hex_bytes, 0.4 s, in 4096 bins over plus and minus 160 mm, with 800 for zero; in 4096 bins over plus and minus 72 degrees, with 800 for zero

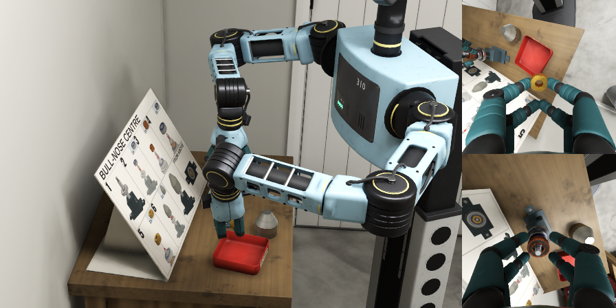R 12 985 1548, 0 100 0, 87 0 -50, 30, tips 19 -23 131, 19 23 131, -19 23 131, -19 -23 131. L 8 938 1272, 3 91 41, 21 39 -90, 19, tips 19 17 130, 19 -17 131, -19 -5 126, -19 6 127. Base. Camera 1108, 1 52 86, 100 -2 0

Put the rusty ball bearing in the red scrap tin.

80B7F1806800800800B958008008008008008008008008008008008007F97E7806800800800F6A800800800800800800800800800800800800800800800
